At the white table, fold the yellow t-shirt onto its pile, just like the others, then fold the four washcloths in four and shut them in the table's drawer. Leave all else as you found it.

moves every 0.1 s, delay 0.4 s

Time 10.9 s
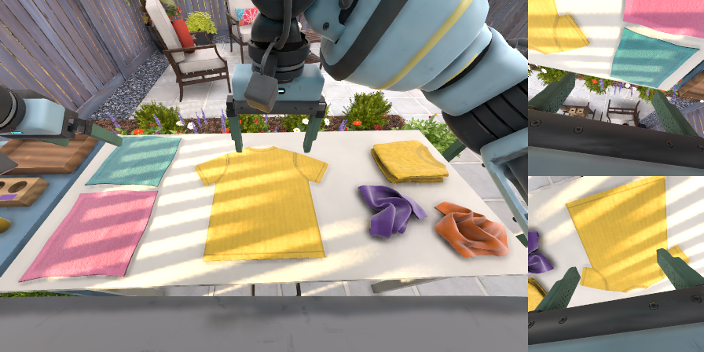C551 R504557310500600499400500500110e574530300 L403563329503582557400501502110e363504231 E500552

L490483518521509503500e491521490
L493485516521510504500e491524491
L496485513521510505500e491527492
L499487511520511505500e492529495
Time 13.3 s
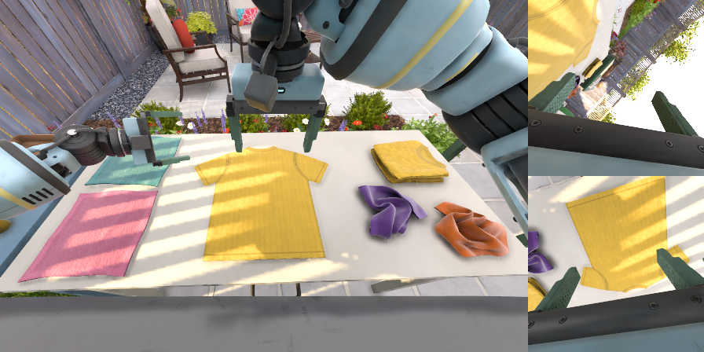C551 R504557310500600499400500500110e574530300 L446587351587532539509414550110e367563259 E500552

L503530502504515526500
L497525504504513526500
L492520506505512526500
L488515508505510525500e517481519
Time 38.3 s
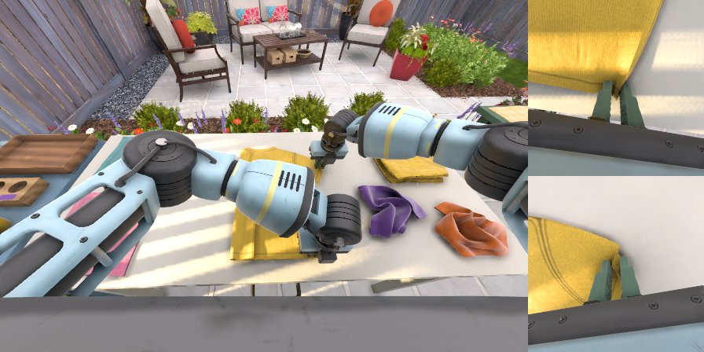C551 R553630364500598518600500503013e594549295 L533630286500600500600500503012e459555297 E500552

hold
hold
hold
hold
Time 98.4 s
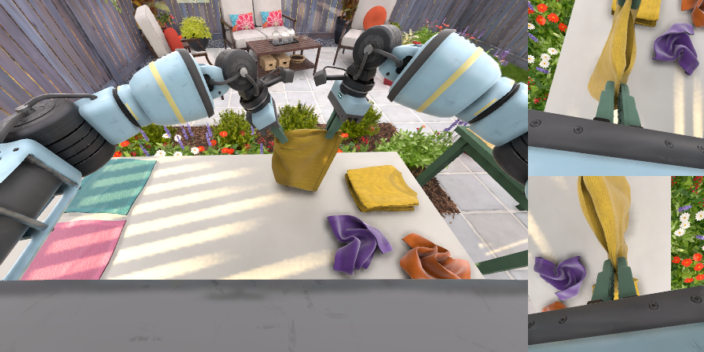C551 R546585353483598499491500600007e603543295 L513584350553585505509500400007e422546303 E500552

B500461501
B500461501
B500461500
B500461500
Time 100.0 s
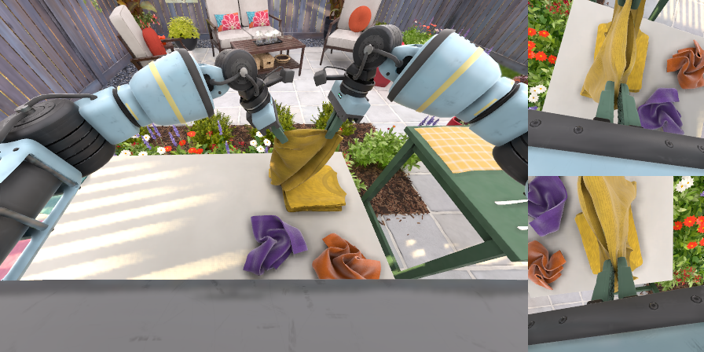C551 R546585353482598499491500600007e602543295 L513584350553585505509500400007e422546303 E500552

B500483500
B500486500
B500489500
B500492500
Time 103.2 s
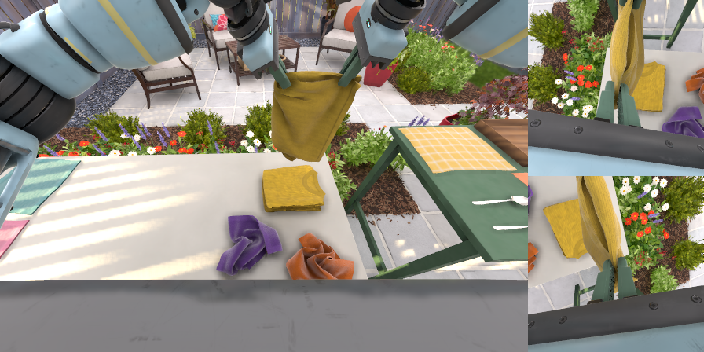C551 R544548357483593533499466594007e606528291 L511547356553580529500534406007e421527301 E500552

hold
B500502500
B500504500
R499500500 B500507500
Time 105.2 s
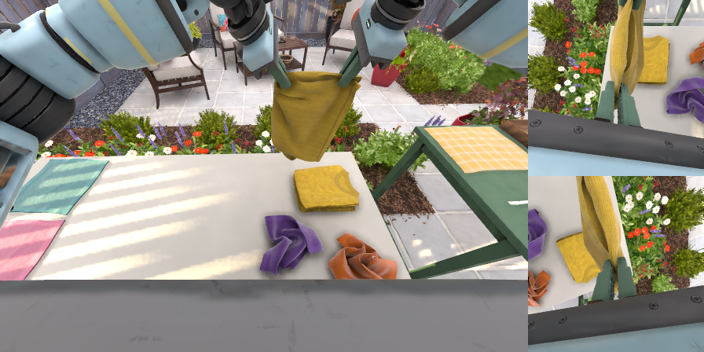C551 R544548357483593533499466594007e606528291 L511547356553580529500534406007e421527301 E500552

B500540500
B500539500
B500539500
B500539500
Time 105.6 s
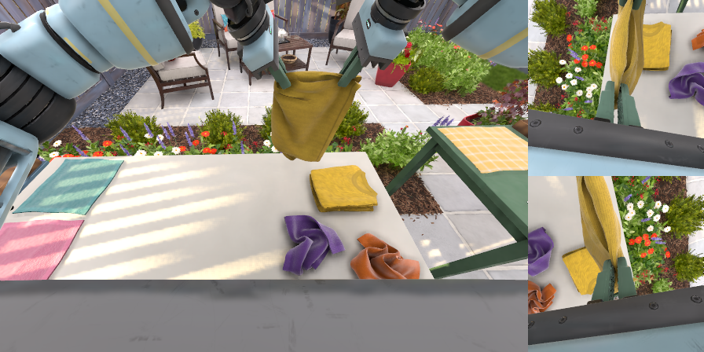C551 R544548357483593533499466594007e606528291 L511547357553580529500534406007e420527301 E500552

B500538500
B500537500
B500536500
B500534500
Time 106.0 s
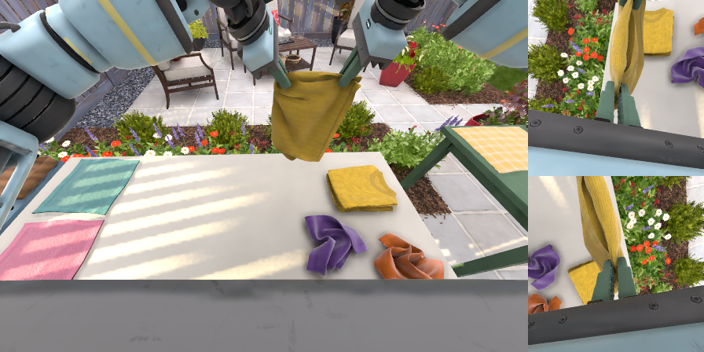C551 R544548357483593533499466594007e606528291 L511547356553580529500534406007e420527301 E500552

B500532500
B500531500
B500529500
B500527500
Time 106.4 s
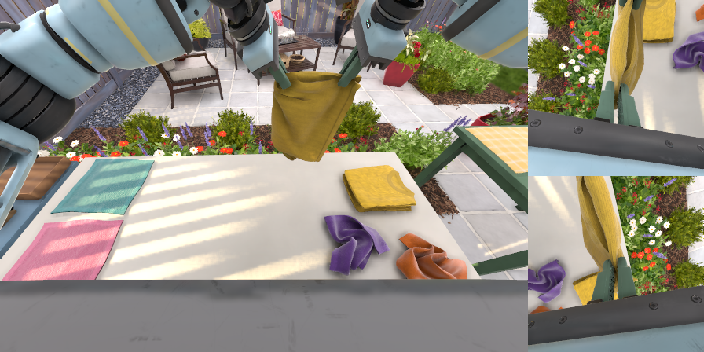C551 R544548357483593533499466594007e606528291 L511547356553580529500534406007e421527301 E500552

B500525500
B500523500
B500520500
B500517500
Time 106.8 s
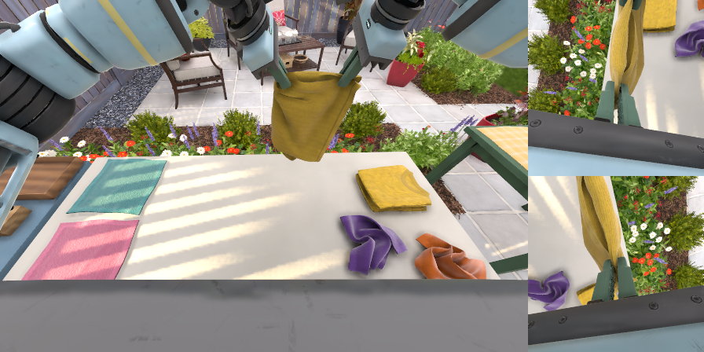C551 R544548357483593533499466594007e606528291 L511547356553580529500534406007e421527301 E500552

B500514500
B500511500
B500508500
B500505500
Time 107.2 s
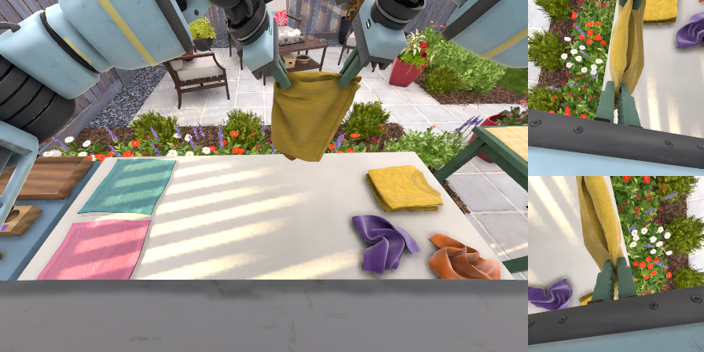C551 R544548357483593533499466594007e606528291 L511547356553580529500534406007e421527302 E500552

hold
hold
hold
R500506503 L500506503
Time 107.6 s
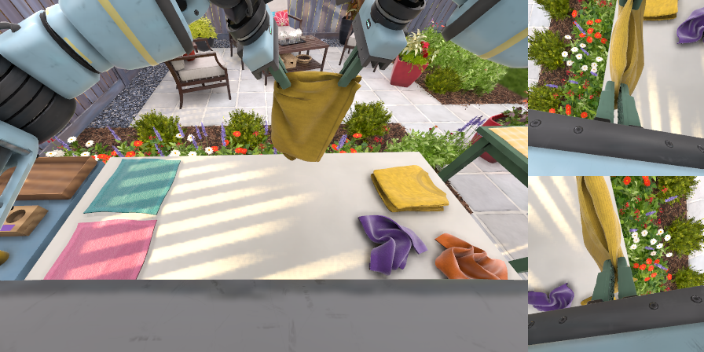C551 R544548357483593533499466594007e606528291 L511547356553580529500534406007e421527301 E500552

R499514506 L500514506
R499522508 L500522508
R500527509 L500527509
R501529508 L500530508
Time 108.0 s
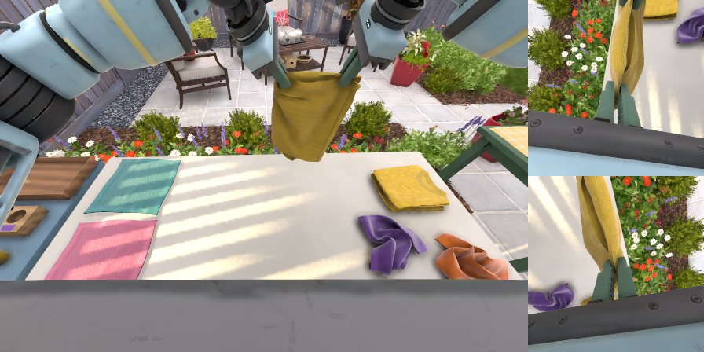C551 R544549357483593533499466594007e606528291 L511548357553580529500534406007e420528302 E500552

R501529506 L500528506
R500528504 L500528503
R499527502 L500528502
R500528500 L500527500
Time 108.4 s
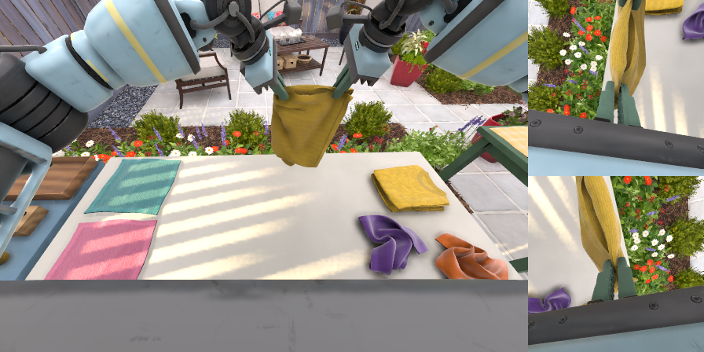C552 R544560360483593533499466594007e606534292 L511559360553580529500534406007e421534302 E500552

R500527498499500501500 L500526498499500499500
R500526495498500501500 L500527494498500500500
R500526491497500500500 L500526491497500500500
R500526487496500500500 L500526487497500500500
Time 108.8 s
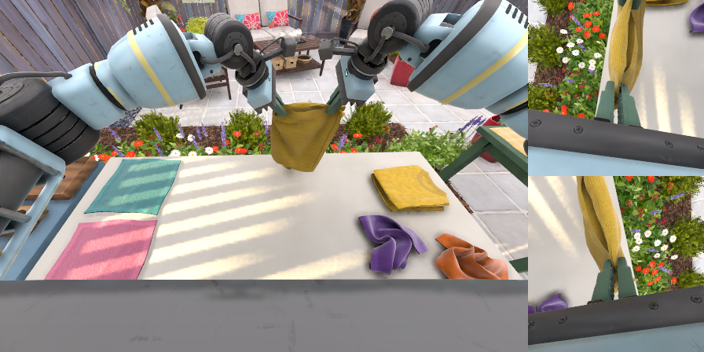C551 R544572362483593533499466594007e607540292 L511572361553580529500534406007e420540303 E500552

R500525484497500500500 L500525484497500500500
R500526481497500500500 L500525481496500500500
R500525480496500500500 L500525479496500500500
R500524479496500500500 L500524479497500500500
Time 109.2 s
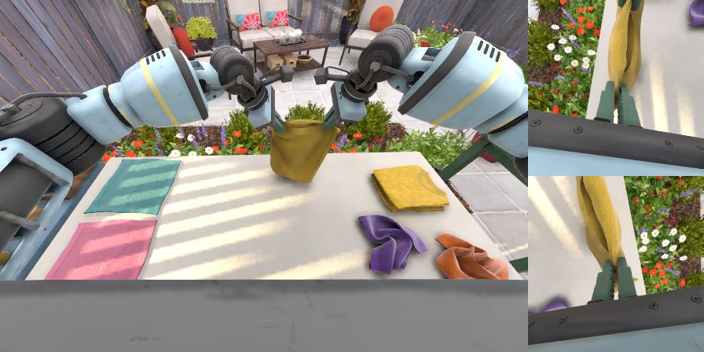C551 R544584358482594529500470595007e609545290 L511583358553581526500530405007e418546302 E500552

R500524478497500500500 L499524478497500500500
R500523479497500500500e508506493 L499523478497500500500
R500523479496500500500 L500522479496500500500e494508497
R500522480497500500500 L500522480497500500500
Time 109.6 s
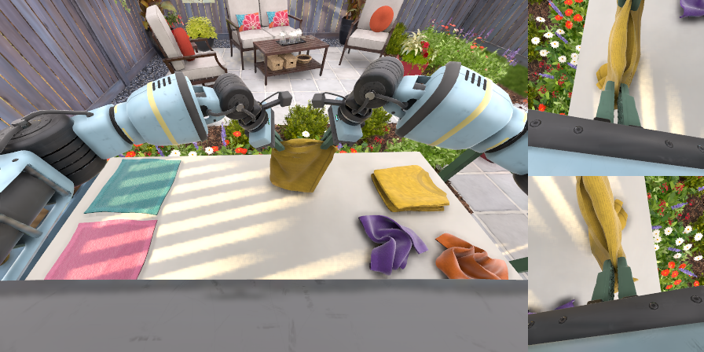C551 R544595349482595524500475597007e613550288 L511594349553582521500525403007e415552301 E500552

R500522480497500500500 L500522480497500500500
R500522479497500500500 L500522479497501500500
R500521479497500500500 L500520478497500500500
R500521478497500500500 L500520478497500500500
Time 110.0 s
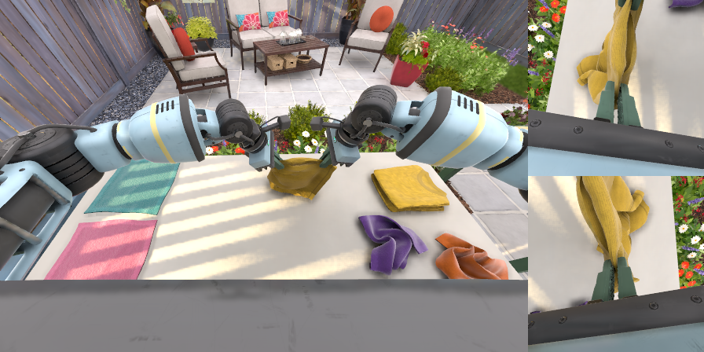C551 R544605340483596520500480598007e616553284 L511604340553583517501520402007e412556300 E500552

R500520477497500500500 L500520478497500500500
R500519477497500500500 L500520477497500500500
R500519477497500500500 L500519476497500500500
R500519477497500500500 L500518476497500500500
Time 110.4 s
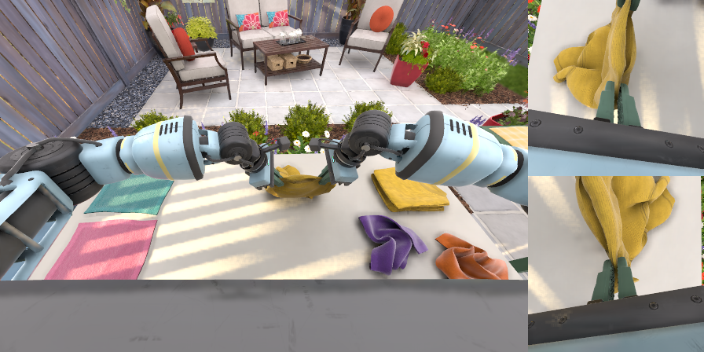C551 R544615331483597516500484599007e619558281 L511614331553584514500516401007e410561298 E500552

R500518476 L500518476
R500517476498500500500 L500517476498500500500e496509496
R500517476 L499516476e497509496
R500517476499500500500 L499516476499500500500e497511495
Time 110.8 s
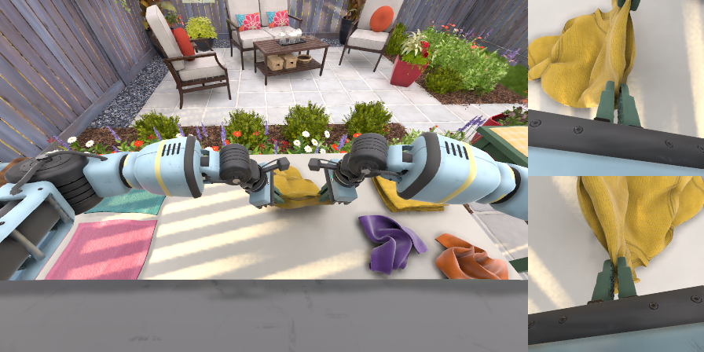C551 R544623320483598511500488599007e621561278 L511622320553585510500511401007e409567296 E500552

R500516475499499501500 L500516475499500499500e498512494
R500516474498500501500 L501515474498500499500
R500515474 L500514474
R500515475499500500500 L500515474
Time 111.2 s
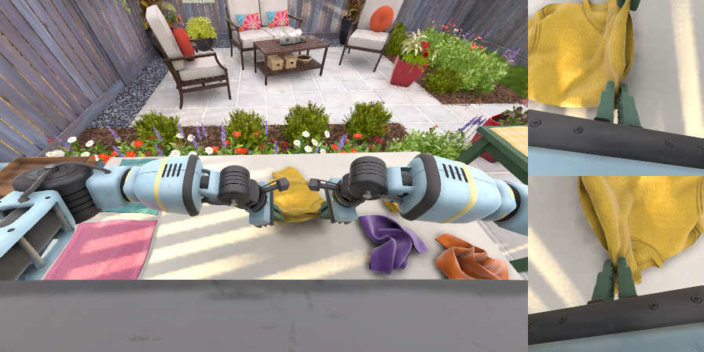C551 R544630310483598510500490600007e623565274 L511629310552585509500510400007e407571294 E500552

R500514475e503505493 L500514475499500500500
R500511479499500500500 L500511479
R500507485 L500507485499500500500
R500504492 L500504492
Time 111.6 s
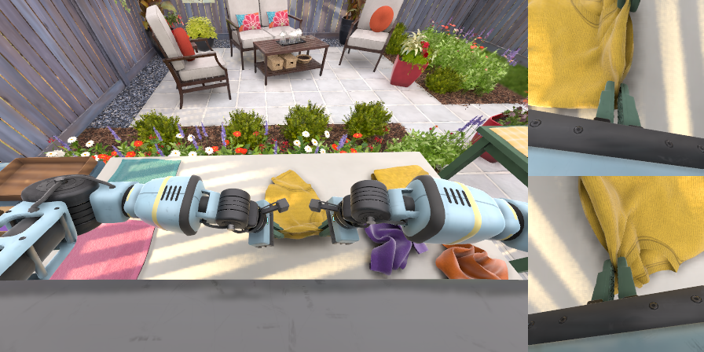C551 R544637299482598508500492600007e625569270 L511636299553584507500508400007e406577291 E500552

hold
L500500500
hold
hold
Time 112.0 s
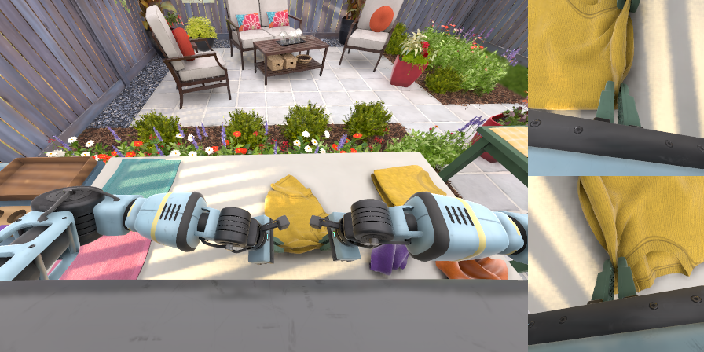C551 R544641292482598507500493600007e626570268 L511640292553585506500507400007e406581289 E500552

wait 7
R500503498 L500503498
R500506496 L500506495
R500506494 L500506494
R500504494500500500507 L500505494500500500507
R500503494 L500503494
R500502495500500500512 L500501495500500500511
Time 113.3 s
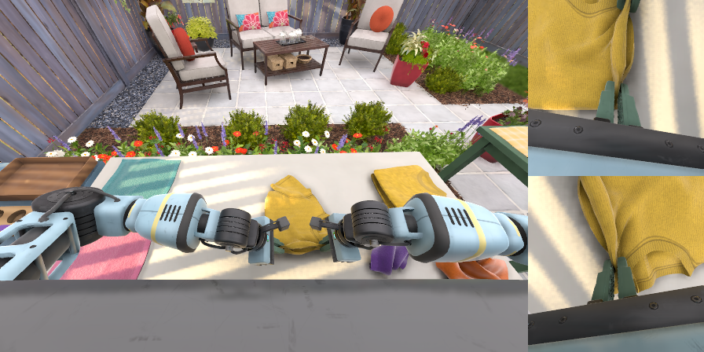C551 R544642291482598507500493600007e626571268 L511641291553585506500507400007e406582288 E500552

R500500496 L500500496
R500500496500500500510 L500500496500500500509
R500500496 L500500495
R500500495500500500509 L500500495500500500510
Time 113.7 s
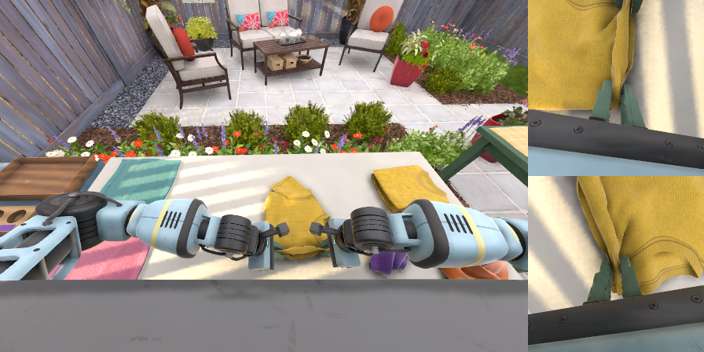C551 R544643289482598507500493600021e626571267 L511642289553585506500507400020e406584287 E500552

R500500494 L500500494
R500500493500500500510 L500500494500500500510
R500500494 L500500494
R500500495499500500505 L500500495500500500504
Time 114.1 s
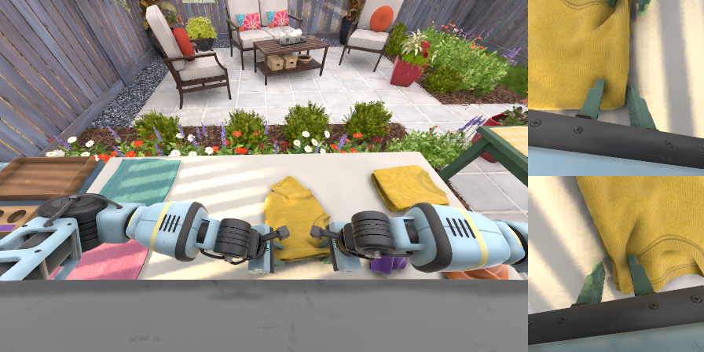C551 R544643287482598507500493600040e627572266 L511642287553585506500507400039e406585287 E500552

R500500495 L500499495499500500500e501498502
R500498496499500500500 L500498496498500500500
R500494497498500500500 L500494497498500500500
R500490497497500500500 L500490497497500500500
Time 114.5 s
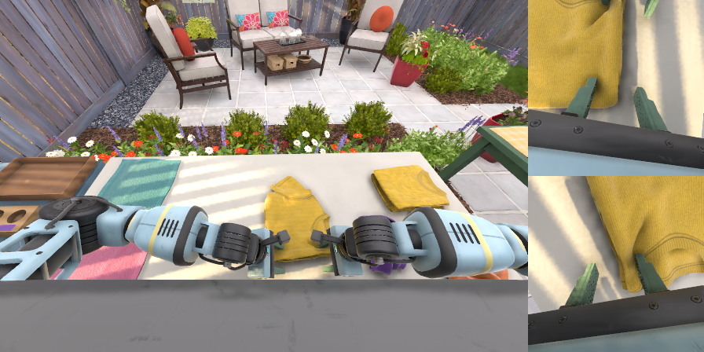C551 R544643284482598507500493600058e627572265 L511642284553585506500507400058e406586286 E500552

R500487498497500500500 L500486498497500500500
R500485498497500500500 L500485498497500500500
R500486498497500500500 L499487499
R501488500 L498489500498500501500
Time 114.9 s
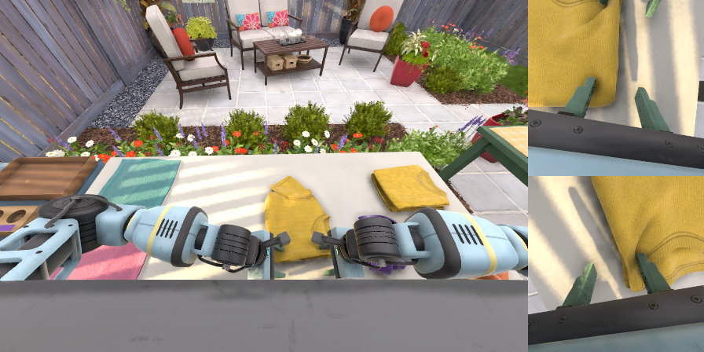C551 R544641282482598505500495600058e628571265 L511640282553585504500505400057e406584287 E500552

R507489503499501500500e505489498 L492489502498499502500
R513488505499504501497e510485492 L484488505498496503497
R521483508498506501500 L473484509497494505497
R527479510498508502500 L466480510497493507500e477475500
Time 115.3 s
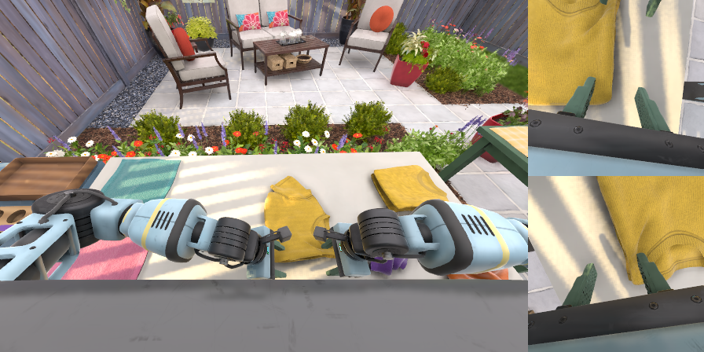C551 R544635282482598500500500600058e628568266 L511635282553585501501501400057e406581289 E500552

R530477511498509502500 L462477512497492508500
R530477511498509502497 L462478512496492508500
R530476511498509502500 L462478512496491508500
R530476512498509502500 L462478512496491509496
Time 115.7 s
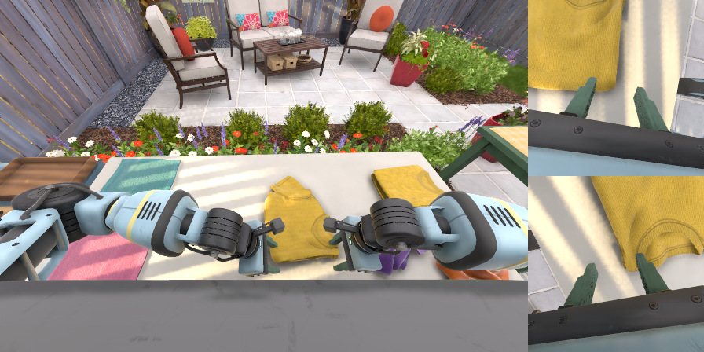C551 R551628284481598500507502600055e635560259 L502628284548588501507497400054e398573289 E500552

R530477512498509502500 L462478512496492509500
R529477511498508502500 L463478511496492508500e479474490
R524482509498507502500 L470482509497494506500
R517487507499505501497 L478487507498496505500
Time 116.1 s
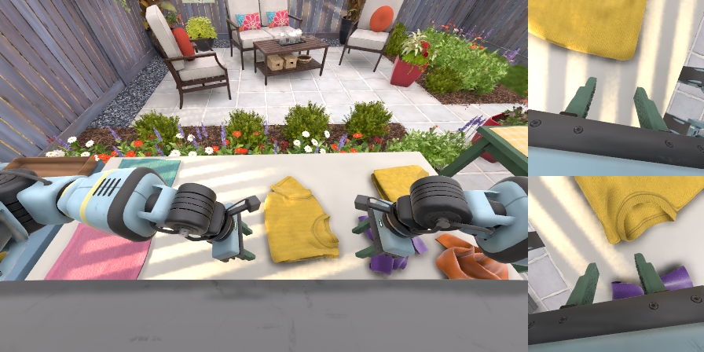C551 R564618289477597500521505598052e641552247 L486618289537593502521493402050e387563286 E500552

R509494503499503500500 L489494504499497503500
R503498501
R500500501500500500500 L500500500
hold
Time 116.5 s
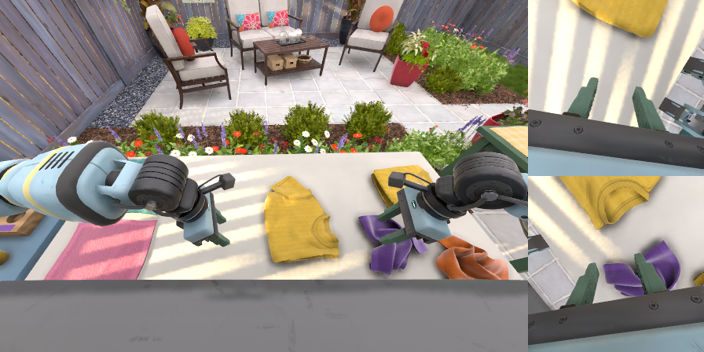C551 R575609294474597500532508595052e644547239 L471609293528596500532491406050e380554282 E500552

R500500500
hold
hold
R498501500499503500500 L506500509500497500500
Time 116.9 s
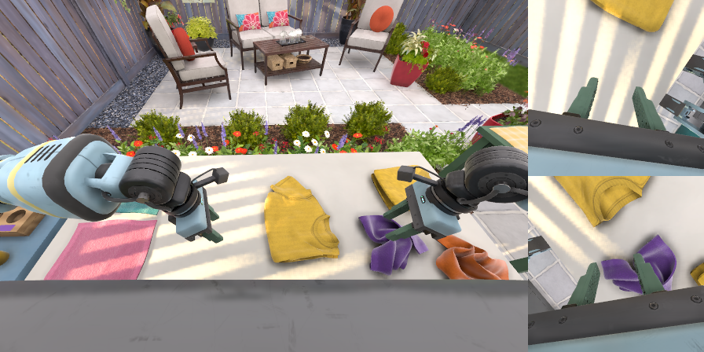C551 R577608294474597500533509594049e644547239 L470608294526597500534491406050e380554281 E500552

R496503500499507499500 L513501518501493500497
R495505500498511498500 L520502528502489501500
R494506500497514498497 L525502535503486501500
R493508500497515497500 L528503537503485500500
R492509500497515497500 L528505536503484500500
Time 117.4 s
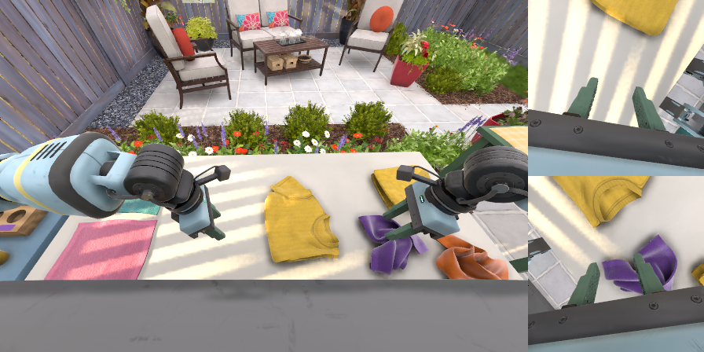C551 R576609294475597501538509592049e644548240 L472608298526597502538491408048e382554284 E500552

R492509500497516498500 L528506535503484500500e533501518
R492510500497516498496 L528506534503484500497
R492511500497516498500 L528506532503484501500
R492512500496515498500 L528508531503484501500
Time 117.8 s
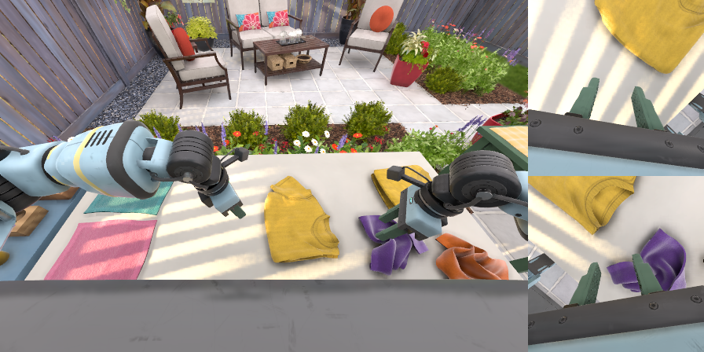C551 R573612294479598501557511581046e642550244 L483610313523597511558495419047e396556293 E500552

R492512500496515497500e494505515 L528509529503484500500
R491512500497516497500e494504515 L528509528503485500500
R491512501498516497500 L527510526504484500500
R492514500498516497500 L527513525504484499500
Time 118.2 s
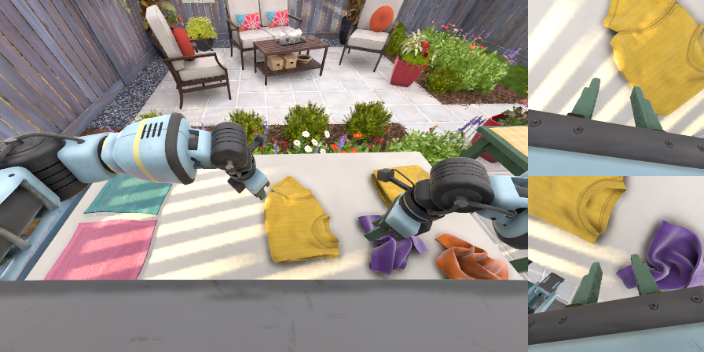C551 R570617294483598501575513565042e641553249 L496613328518596520576499435044e411557299 E500552

R492515500499516496500 L529515524504484498500
R491516501499516496500 L529519523505483498500
R491517502499516496500 L528522522505483499500
R491518502499516496500 L528525521504483498500
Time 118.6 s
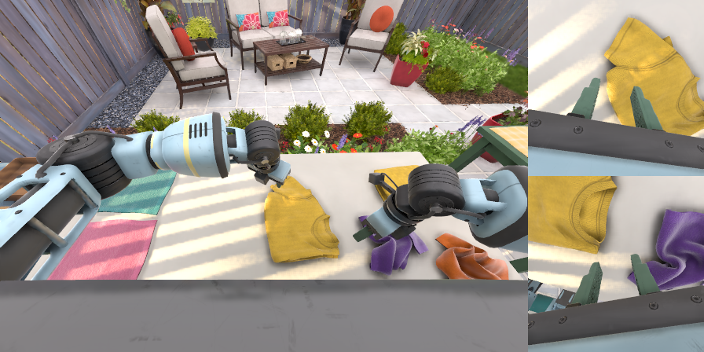C551 R566622294488599500589511544042e638555255 L508617340513595528589501455044e427560302 E500552

R491520502499517496500 L529528520505483498500
R491520502499516496500 L528529518505484498500
R492516502499513497500 L523524514504487499500
R494512501499509498500 L517518510503491499500
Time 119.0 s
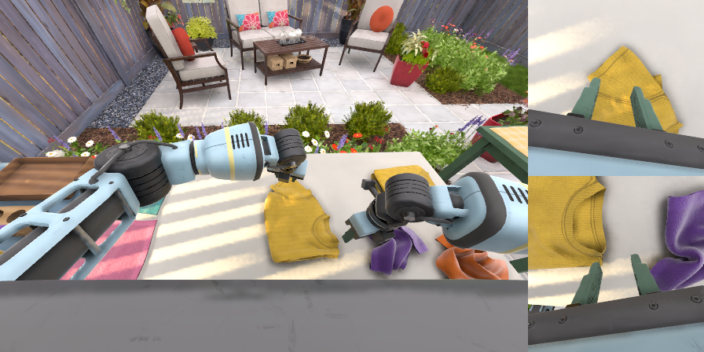C551 R562630295495600501598505521042e633561262 L520626350506593536598501479044e446565301 E500552

R497506500500505499500 L508509504502495499500
L502503501
hold
R500500500
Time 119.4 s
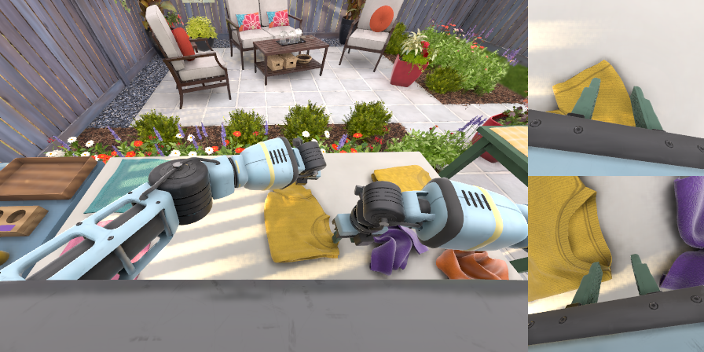C551 R559637296500600500600500501042e628567267 L530637356500591542600501499044e465570294 E500552

R501500500500499500497
R500500500500496501500
R499499500501492501500
R499498500502488502500
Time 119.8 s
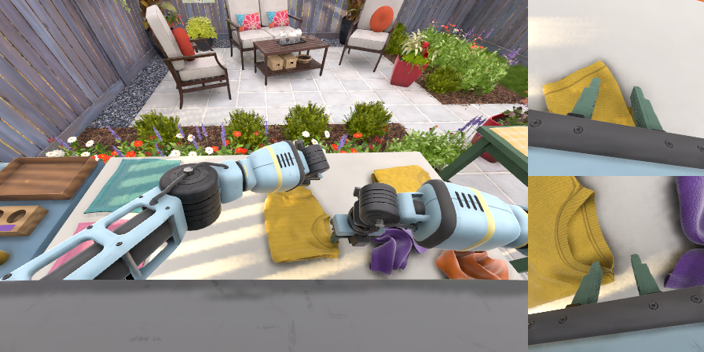C551 R558638296500600500600500500042e628567267 L530638356500591542600500501044e467570294 E500552

R499498500503484503500
R500498500503483503500e505493496
R500498500503482502500 L500501500
R499498500503482502500
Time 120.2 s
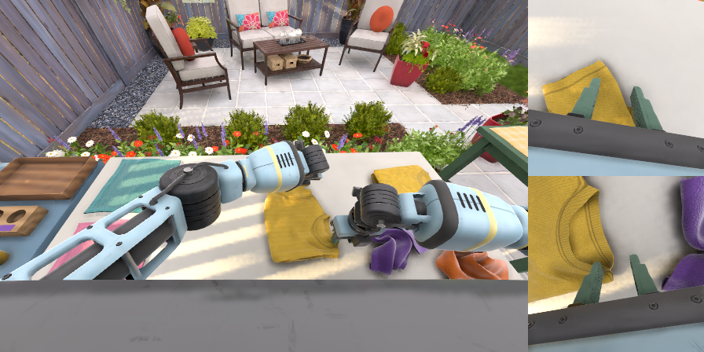C551 R558637296498600501599502511039e629567266 L530638356500591542600500500044e466570294 E500552

R498498500503483503497
R499499499503483503500 L501501500
R499499499503483503500
R499499499502482503500 L500501500
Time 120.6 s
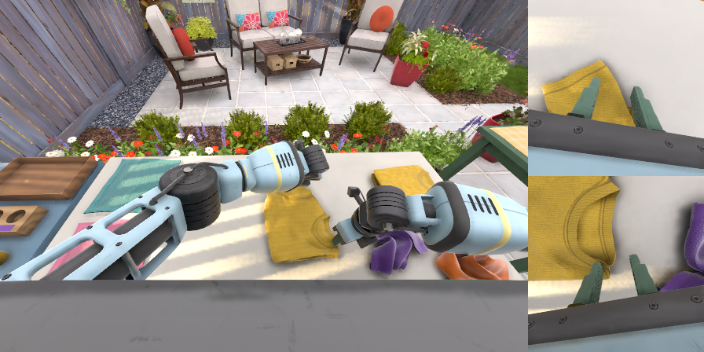C551 R558636296493600505593505537039e631564264 L530638356500591542600500501044e466570294 E500552

R499499499502482503500 L499501500
R498499500503483503500 L499502500
R499499500503483503500
R499500499503483502500 L500501500
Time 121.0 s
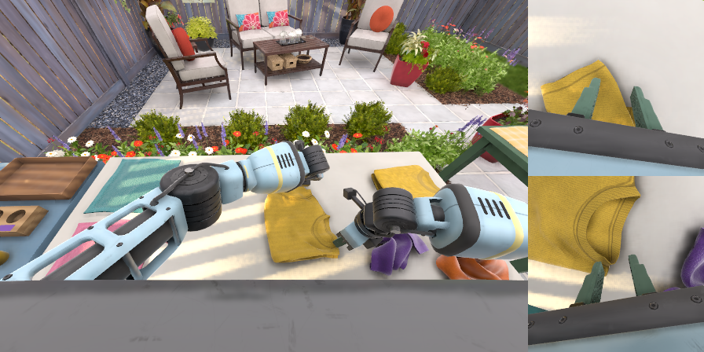C551 R557636295487599506579507561036e633563262 L530638356500591542600500500044e467571294 E500552

R499500499503482503497e501494498 L500501500
R498499499503482503500 L500502500
R498499500503483503500 L500502500
R499500499503483503500
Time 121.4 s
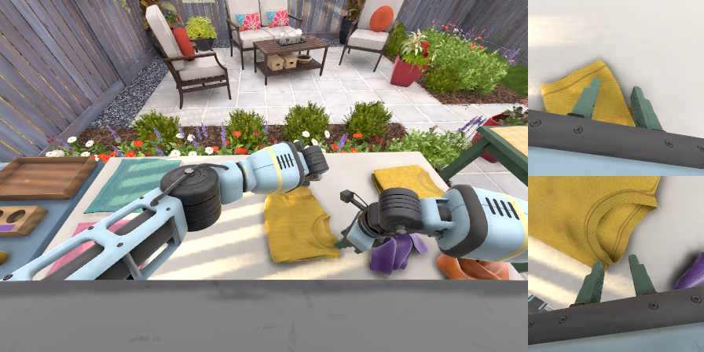C551 R557635295481598506560507579036e634562259 L530639356500591542600500500044e467571294 E500552

R499500499503483503500 L500501500
R498500500503482502500 L500502500
R498500500502482502500
R498499499502483503500 L500502500
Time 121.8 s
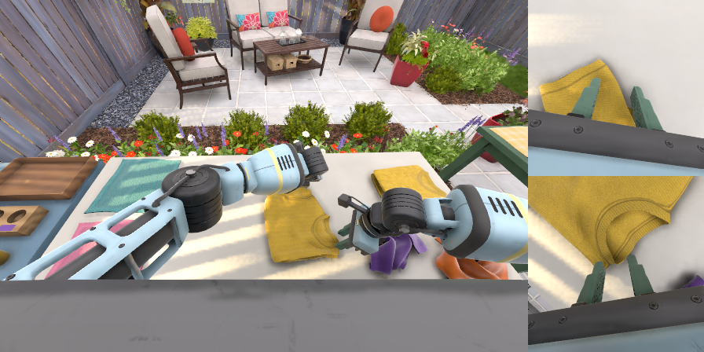C551 R556635295475597505537505593033e635560258 L530640356500591542600500500044e467571293 E500552

R499500499503485503500 L500502500
R499502500502491501500 L500503500
R499504500 L500504500
R498506500 L500505500
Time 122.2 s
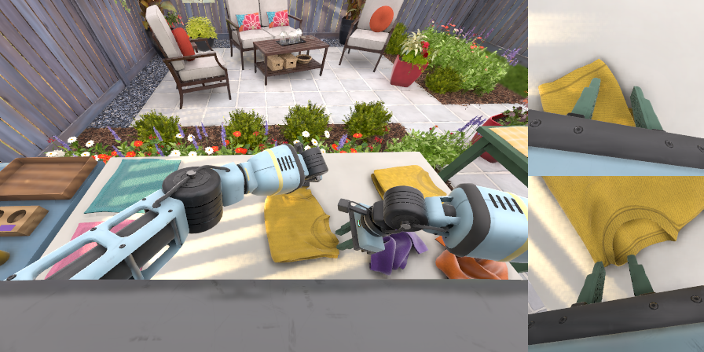C551 R555635295470595501511503599033e636560258 L530640356500591542600500500044e467572293 E500552

R497508500 L500505500
R497510500 L501506500
R497511500 L501506500
R497509500
